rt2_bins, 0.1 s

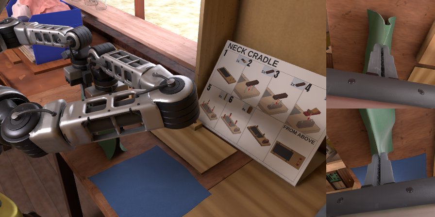R 307 -203 999, 0 0 -100, 92 -40 0, 2. L 370 -58 999, 0 0 -100, 92 -40 0, 2. Base. Camera -228 -685 1517, 72 41 -56, 50 -87 1

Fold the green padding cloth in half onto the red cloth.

0 128 128 133 128 128 128 243 128 128 132 128 128 128 244 128 128 128
